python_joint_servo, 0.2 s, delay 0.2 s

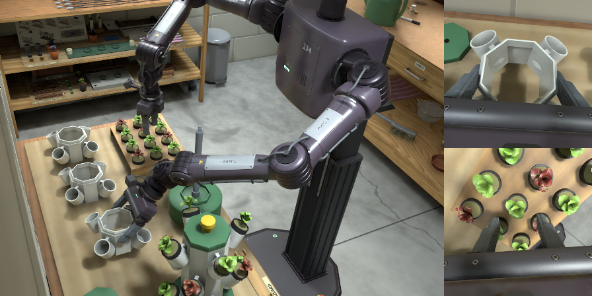R joints 98 54 -125 95 -61 2 -4, 477 -321 138, 0 0 -100, -72 -69 0, 53. L joints 63 18 -89 62 -24 -41 -75, 710 62 114, 71 -1 -71, -2 -100 0, 100. Torso joints 842. Base. Camera 926 983 1138, -39 -68 -62, -89 44 8
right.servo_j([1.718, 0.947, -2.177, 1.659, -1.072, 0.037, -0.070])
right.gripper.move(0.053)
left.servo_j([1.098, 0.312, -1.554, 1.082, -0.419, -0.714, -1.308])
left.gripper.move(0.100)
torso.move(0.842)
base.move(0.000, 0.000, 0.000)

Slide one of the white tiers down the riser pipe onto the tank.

right.servo_j([1.717, 0.947, -2.177, 1.658, -1.071, 0.038, -0.071])
left.servo_j([1.172, 0.510, -1.447, 1.492, -0.666, -0.775, -1.252])
left.gripper.move(0.090)
